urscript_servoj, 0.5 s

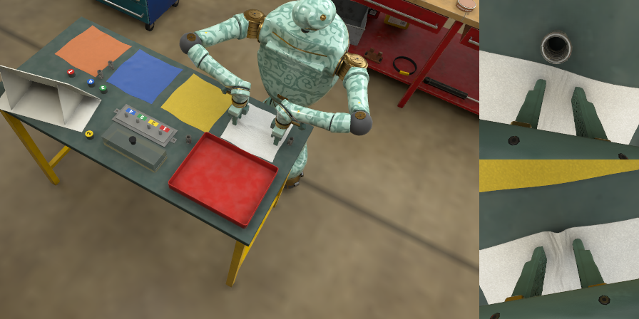R joints 105 35 -103 120 115 -94 22, 416 -116 864, -1 0 -100, -100 -3 1, 33. L joints 110 29 -109 119 115 -89 28, 412 94 864, 0 1 -100, 100 4 0, 33. Torso joints 246. Base. Camera 1400 309 2271, -49 -19 -85, -49 87 9
servoj([1.8279, 0.6034, -1.8051, 2.0964, 2.0006, -1.6398, 0.3802]) # right
rq_move(178) # right
servoj([1.9127, 0.5026, -1.8960, 2.0742, 2.0071, -1.5451, 0.4820]) # left
rq_move(178) # left
set_torso([0.246])
set_base([0.000, 0.000, 0.0000])

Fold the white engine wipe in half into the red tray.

servoj([1.8295, 0.6019, -1.8073, 2.0967, 1.9990, -1.6397, 0.3869]) # right
rq_move(195) # right
servoj([1.9121, 0.5033, -1.8952, 2.0687, 2.0162, -1.5452, 0.4736]) # left
rq_move(190) # left
set_base([0.000, 0.000, 0.0002])
